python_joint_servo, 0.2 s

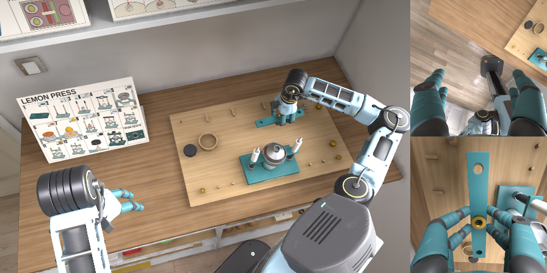R joints 75 86 -73 108 -91 92 49, 414 -421 1031, 1 0 -100, -89 45 -1, 22, tips 18 -19 130, 19 19 130, -19 19 130, -19 -19 130. L joints 160 35 -129 73 -42 115 -61, 412 260 1386, 0 0 -100, 0 -100 0, 112, tips 19 66 131, 19 -66 131, -19 -66 131, -19 66 131. Torso joints 756. Base. Camera 173 210 2047, 33 -32 -89, -69 -72 0
right.servo_j([1.317, 1.502, -1.280, 1.891, -1.584, 1.598, 0.852])
right.gripper.move(0.022)
right.move_thumb(0.018, -0.019, 0.130)
right.move_index(0.019, 0.019, 0.130)
right.move_middle(-0.019, 0.019, 0.130)
right.move_ring(-0.019, -0.019, 0.130)
left.servo_j([2.795, 0.614, -2.248, 1.280, -0.729, 2.005, -1.057])
left.gripper.move(0.112)
left.move_thumb(0.019, 0.066, 0.131)
left.move_index(0.019, -0.066, 0.131)
left.move_middle(-0.019, -0.066, 0.131)
left.move_ring(-0.019, 0.066, 0.131)
torso.move(0.756)
base.move(0.000, 0.000, 0.000)

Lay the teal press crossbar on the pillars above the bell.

right.servo_j([1.404, 1.524, -1.180, 2.120, -1.465, 1.765, 1.102])
right.gripper.move(0.007)
right.move_thumb(0.018, 0.000, 0.122)
right.move_index(0.019, -0.009, 0.116)
right.move_middle(-0.019, -0.009, 0.116)
right.move_ring(-0.019, 0.010, 0.116)
left.servo_j([2.795, 0.615, -2.248, 1.281, -0.730, 2.004, -1.057])
